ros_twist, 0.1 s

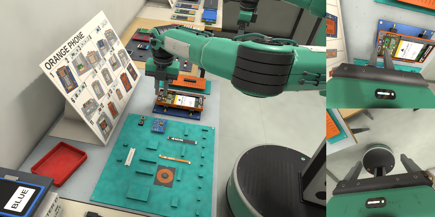R 439 -105 959, 0 0 -100, 0 -100 0, 110. L 654 275 863, 0 0 -100, -99 -16 0, 18. Base. Camera 423 982 1406, 23 -73 -64, -94 -34 6

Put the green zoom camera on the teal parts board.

right_twist: {linear: {x: -0.002, y: -0.004, z: 0.000}, angular: {x: 0.00, y: 0.00, z: 0.00}}
right_gripper: {position: 0.110}
left_twist: {linear: {x: -0.018, y: -0.076, z: -0.027}, angular: {x: 0.00, y: 0.00, z: 0.00}}
left_gripper: {position: 0.018}
cmd_vel: {linear: {x: 0.000, y: 0.000}, angular: {z: 0.00}}
